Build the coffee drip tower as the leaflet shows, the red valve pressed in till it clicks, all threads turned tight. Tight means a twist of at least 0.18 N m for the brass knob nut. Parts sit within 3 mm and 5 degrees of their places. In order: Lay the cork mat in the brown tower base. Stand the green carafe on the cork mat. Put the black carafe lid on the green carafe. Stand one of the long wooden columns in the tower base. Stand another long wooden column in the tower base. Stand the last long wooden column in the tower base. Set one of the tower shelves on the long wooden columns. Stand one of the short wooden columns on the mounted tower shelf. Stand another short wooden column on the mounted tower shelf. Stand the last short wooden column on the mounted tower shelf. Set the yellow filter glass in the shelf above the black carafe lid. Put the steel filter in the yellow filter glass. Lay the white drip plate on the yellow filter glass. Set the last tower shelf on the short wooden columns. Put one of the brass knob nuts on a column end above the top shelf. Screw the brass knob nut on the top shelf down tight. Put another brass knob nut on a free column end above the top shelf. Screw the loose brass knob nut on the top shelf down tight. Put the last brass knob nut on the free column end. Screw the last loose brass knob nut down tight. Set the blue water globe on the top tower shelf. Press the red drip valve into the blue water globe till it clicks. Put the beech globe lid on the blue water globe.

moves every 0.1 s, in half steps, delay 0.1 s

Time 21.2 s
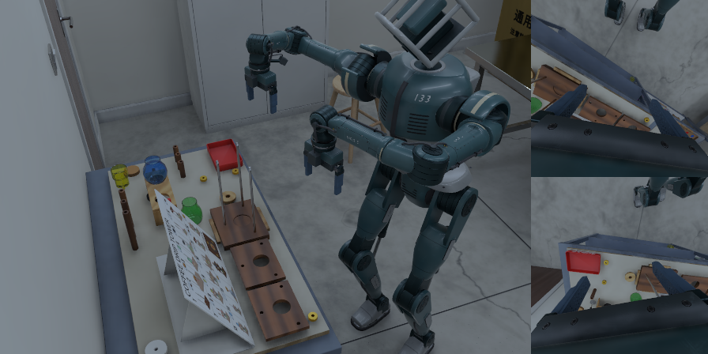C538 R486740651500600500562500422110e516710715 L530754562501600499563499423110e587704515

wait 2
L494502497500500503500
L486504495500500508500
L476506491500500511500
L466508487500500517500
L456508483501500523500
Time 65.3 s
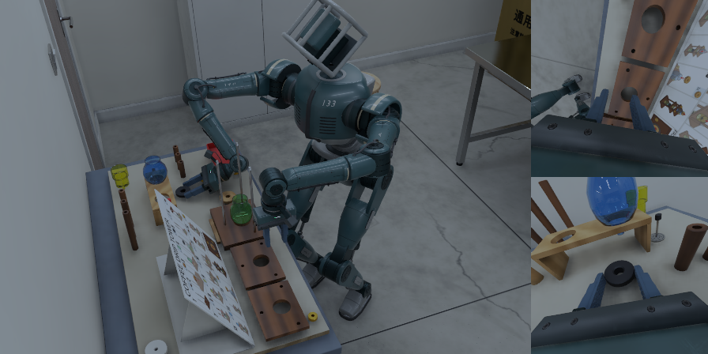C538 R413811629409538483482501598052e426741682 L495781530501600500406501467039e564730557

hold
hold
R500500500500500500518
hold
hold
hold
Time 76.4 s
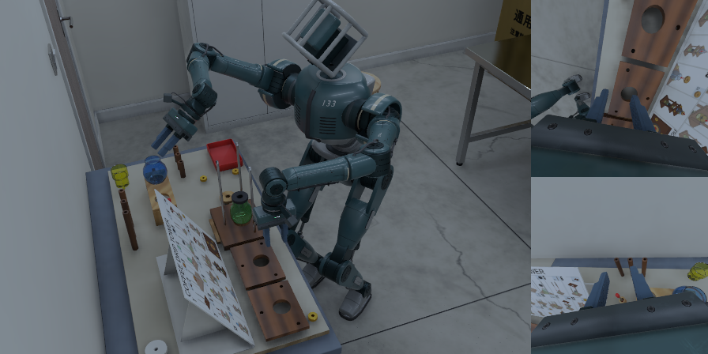C538 R407738587432558455445501584038e435709686 L495780530501600500405501467039e564730557

R458578460
R468586453
R472588451
R469586448
R465580450
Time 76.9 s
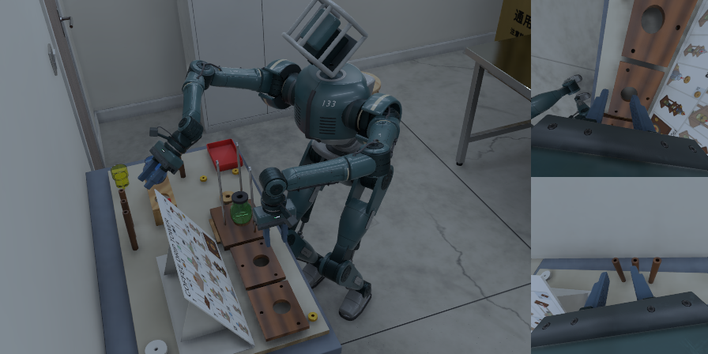C538 R395760576432558455446501584038e433721675 L495781530501600500406501467039e564730557

R466560460
R472536474
R485516486
hold
R500500500
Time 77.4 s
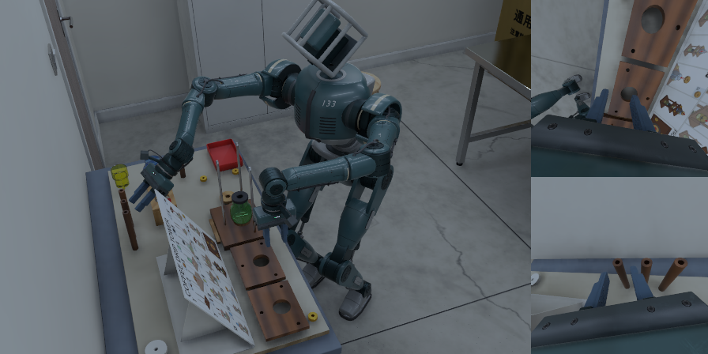C538 R387774567432558455445501584038e435731665 L495781530501600500405501467039e564730557

hold
R499500499
R488508492
R478518482
R470526477
R468526478
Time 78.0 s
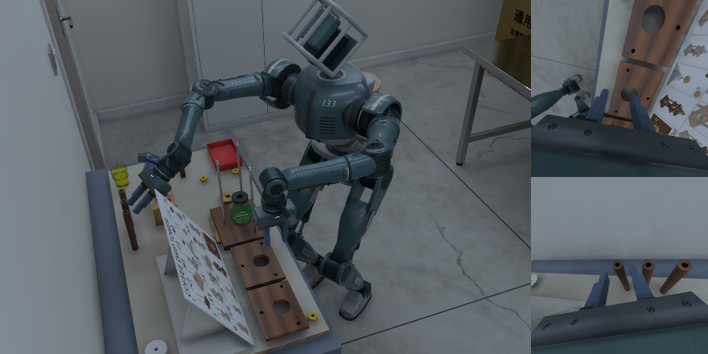C538 R384776565432558455445501584038e436733663 L495781530501600500405501467039e564730557

R474520484
R483514489
R490508493
R494504494
R497502497
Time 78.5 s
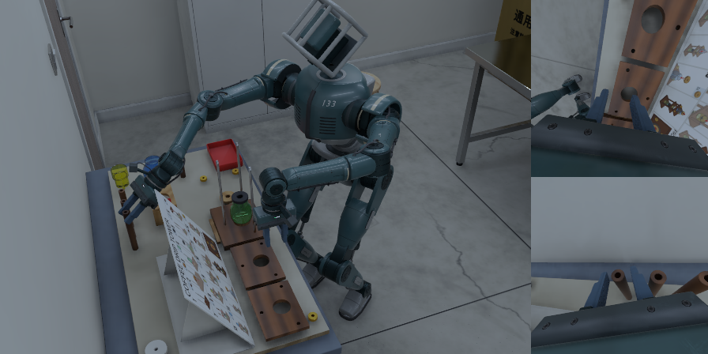C538 R378781561432558455445501584038e440740656 L495781530501600500405501467039e564730557

hold
hold
R500500500500500500472
hold
hold
hold
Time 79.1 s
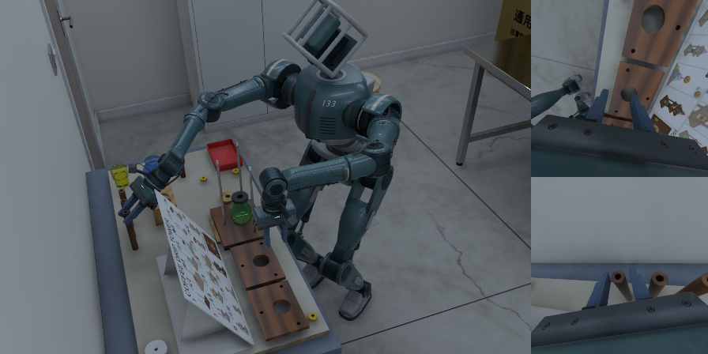C538 R378781561432558455445501584029e441740656 L495781530501600500405501467039e564730557

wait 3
R500500500
hold
hold
R500480500
R501460501
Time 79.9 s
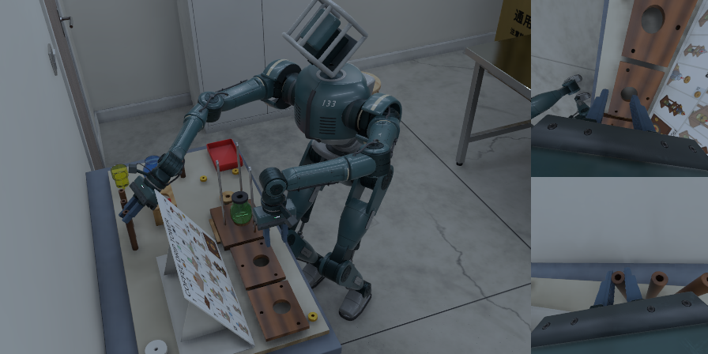C538 R378781561432558455445501584018e441740656 L495781530501600500405501467039e564730557

R504448501500498500500
R513448501500492500500
R537446505500482500500e478452540
R561444511500474500500
R573442514500468500500
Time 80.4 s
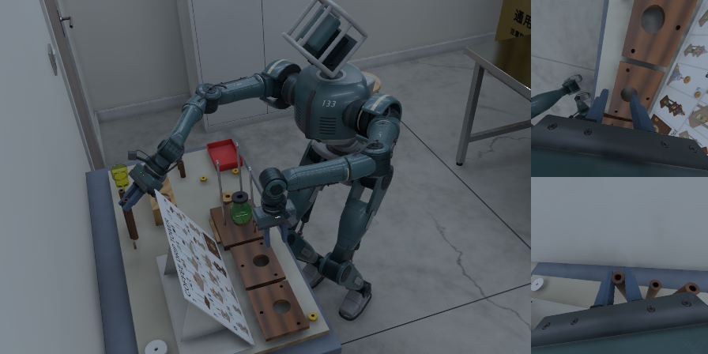C538 R382768561435557450440501580018e438732660 L495781530501600500406501467039e564730557

R572440511500464500500
R570440508501462499500
R570440508501462499500
R570440508500462500500
R565442507500464500500
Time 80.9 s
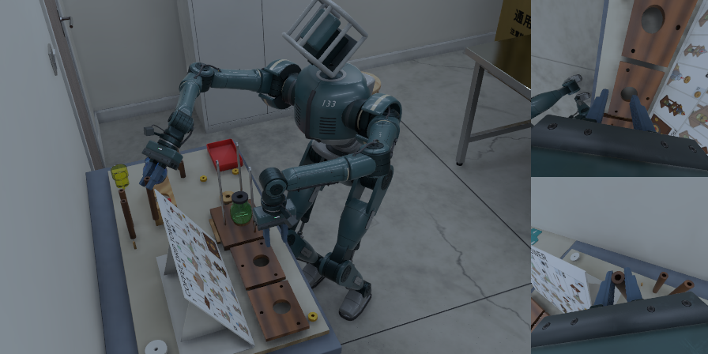C538 R399753564452558434419501559018e432722676 L495781530501600500405501467039e564730557

R562442507500464500500
R562442510500462500500
R564442511499462499500
R564442511499464499500
R563442513500464500500
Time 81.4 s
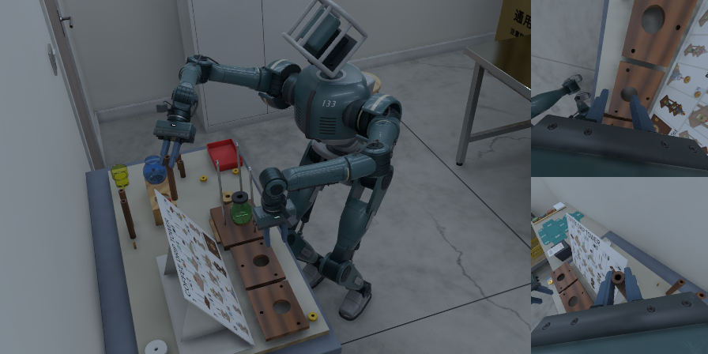C538 R419735567481557420403501524018e430719684 L495781530501600500405501467039e564730557

R565438515500462500500
R566436518500462500500
R564436520499464501500
R567432522499464501500
R564434525500466500500e513476493
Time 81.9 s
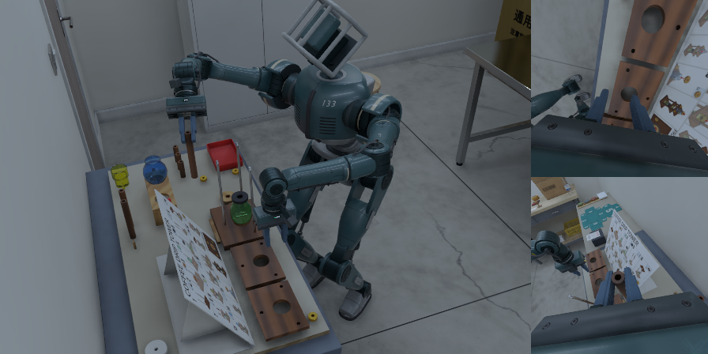C538 R437718571509557418401501489018e431717685 L495781530501600500405501467039e564730557

R551450521500474500500
R539468515500484500500
R519486507500492500500
R506496503
hold
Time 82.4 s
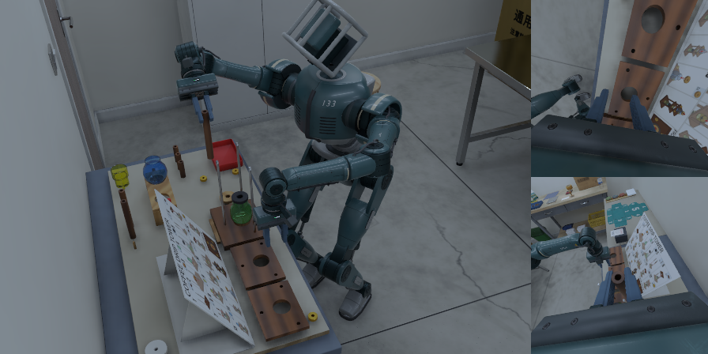C538 R449706576526557422405501469018e433713684 L495781530501600500405501467039e564730557

hold
R511504497506500500500
R524508495510500501500
R524512495509500503500
R514514497504500501500
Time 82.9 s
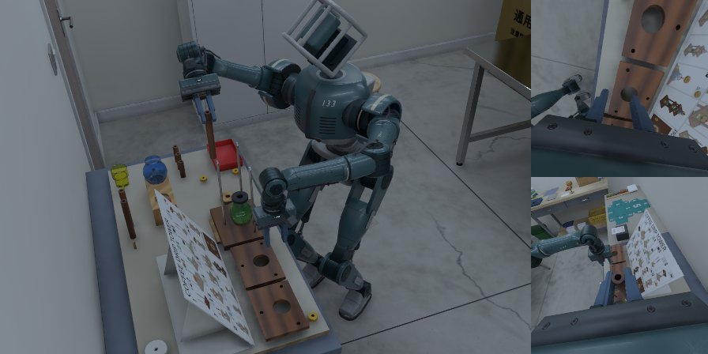C538 R451707575526559424405502469018e434712682 L495781530501600500405501467039e564730557

R504512498503500500500
R500510500
R500510500
R500510500
R500510500
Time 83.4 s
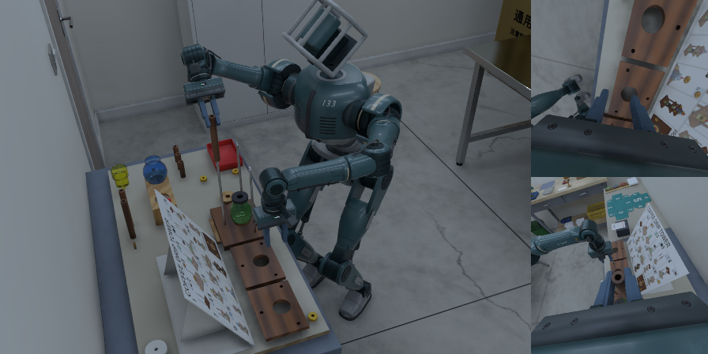C538 R453710575526562425405502469018e434712682 L495781530501600500405501467039e564730557

R500510500
hold
hold
hold
R500504497
